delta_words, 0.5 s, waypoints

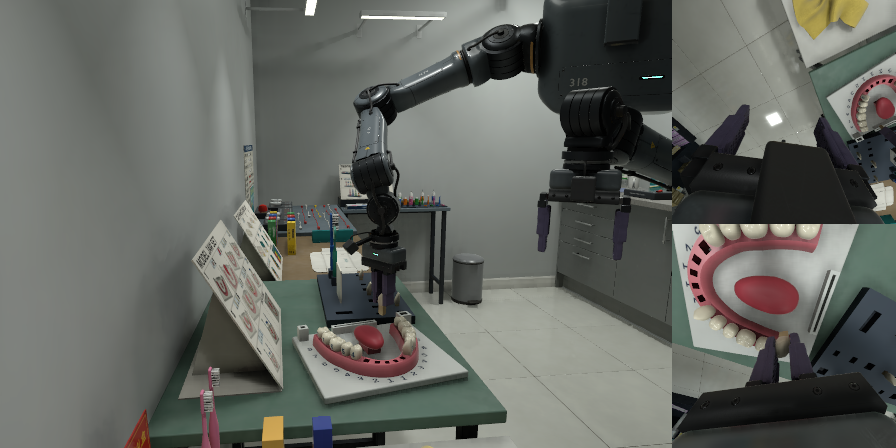R 105 352 973, 1 100 0, -65 0 76, 19. L 385 168 695, 0 100 0, -86 0 51, 94. Base. Camera 467, 0 18 98, 100 1 0

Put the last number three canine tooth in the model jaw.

R left 14 up 12 near 86 cw 33 close 19 L right 0
